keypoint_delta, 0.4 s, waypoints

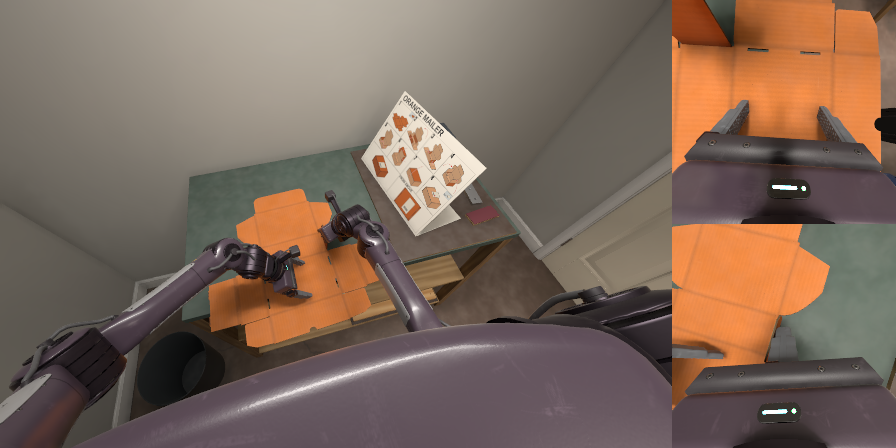R -24 719 460, -33 85 41, 79 1 62, 0. L -99 764 310, 52 84 14, 27 0 -96, 100. Base. Head -16 56. Camera 782, 0 83 56, 100 0 0

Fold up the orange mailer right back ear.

R460497501525513492527512488 L500505499500501497496501506 B500500500
